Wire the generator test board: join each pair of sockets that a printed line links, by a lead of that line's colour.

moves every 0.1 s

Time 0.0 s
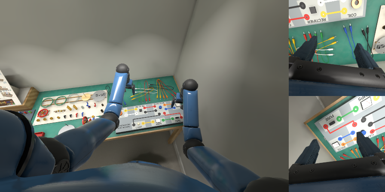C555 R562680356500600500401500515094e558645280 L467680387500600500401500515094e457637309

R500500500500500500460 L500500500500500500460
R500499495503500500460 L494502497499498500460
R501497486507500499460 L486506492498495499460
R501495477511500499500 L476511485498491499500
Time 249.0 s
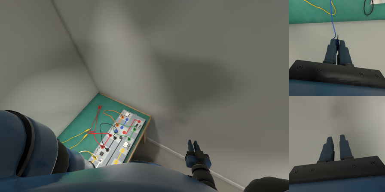C555 R564663293513549586401500515018e545614166 L347665279468587537429504430010e435653257

L487461512510506514500
L487459512511506514500
L487457513511505515500
L486454514511505515500
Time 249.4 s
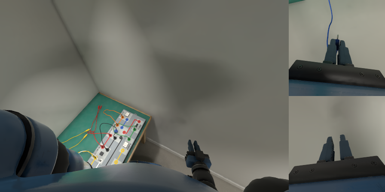C555 R564663293513549586401500515018e545614166 L341646284454571553423498437010e432652256

L488451517510505514500
L491449521509504513500
L497451525507503510500
L504453529505501507500
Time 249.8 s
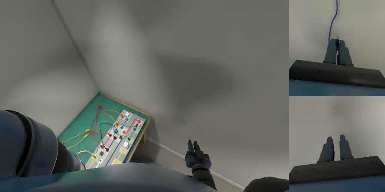C555 R564663293513549586401500515018e545614166 L338624294446556563420491440010e425651257

L511458533503500505500
L517464536
L521471539501500501500
L524478542501500501500
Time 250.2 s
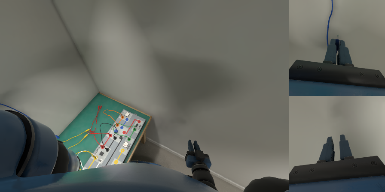C555 R564663293513549586401500515018e545614166 L346609310444552564421490440010e418648263

L526486544501501501500
L527493545
L528501545
L528508545501501500500
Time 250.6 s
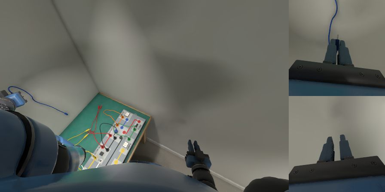C555 R564663293513549586401500515018e545614166 L358608331444551565421489440010e421648272

L528515542
L528522539500501499500
L527530534499501499500
L525536529499501499500
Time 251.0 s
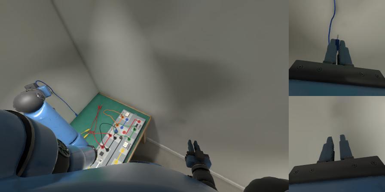C555 R564663293513549586401500515018e545614166 L370619347445553565420490441010e433651274

L525539525499500499500
L526541521499500499500
L529541516499501499500
L532541512498501499500
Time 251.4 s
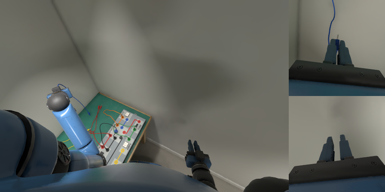C555 R564663293513549586401500515018e545614166 L382637356446555564420490441010e445654265

L535539507
L538537502499501499500
L540535498498501498500
L541534496498501498500
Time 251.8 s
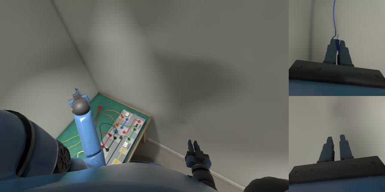C555 R564663293513549586401500515018e545614166 L399654357448557563419490442010e451654252

L542534494499502498500
L542534493499502498500
L542533491499502498500
L542533490499502498500
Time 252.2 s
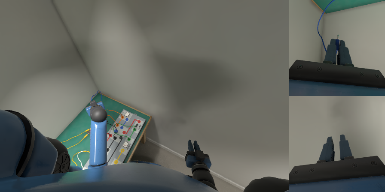C555 R564663293513549586401500515018e545614166 L418669353451559564417491445010e451653240

L541533487498502498500
L540533485498503498500
L539532483499503497500
L539532481500503497500
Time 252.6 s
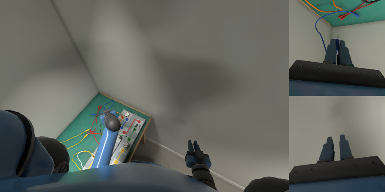C555 R564663293513549586401500515018e545614166 L435683347455562564415492448010e445650232

L538533480500503497500
L536535480499504497500
L532536481499504497500
L529538481500504497500
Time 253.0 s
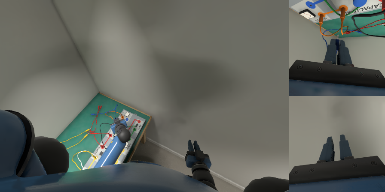C555 R564663293513549586401500515018e545614166 L451699338461563567412495452010e435649230

L523535482501505496500
L516530485501504496500
L509524492501503498500
L503519497500501499500
